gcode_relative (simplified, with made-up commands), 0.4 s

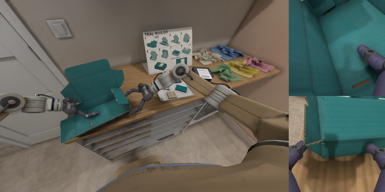R 427 -31 52, 3 84 -53, 99 4 13, 99, tips 0 -58 146, 0 58 146. L 479 152 29, 12 -84 -52, -95 6 -31, 69, tips 0 43 146, 0 -42 146. Base. Camera 96 -22 481, 63 -18 -75, -28 -96 0

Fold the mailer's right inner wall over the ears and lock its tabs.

T1 G91 G1 X2.1 Y0.8 Z1.6 A0.0 B0.1 C-0.9 S76.6
T1 M100 (thumb) 0.0 7.7 0.5
T1 M100 (index) 0.0 -10.5 0.1
T2 G91 G1 X-3.1 Y0.1 Z-1.0 A0.0 B0.0 C0.0 S63.6
T2 M100 (thumb) 0.0 -13.4 -0.2
